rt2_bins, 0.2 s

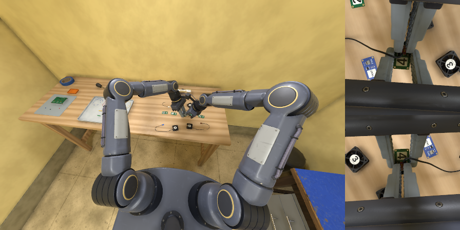R 533 -23 82, 21 43 -88, 93 -37 4, 4. L 543 -3 65, -18 -41 -89, -91 40 0, 24. Camera 47 10 709, 59 8 -80, 13 -99 0

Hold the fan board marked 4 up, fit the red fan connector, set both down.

0 128 128 129 128 128 128 255 128 128 128 128 128 128 255
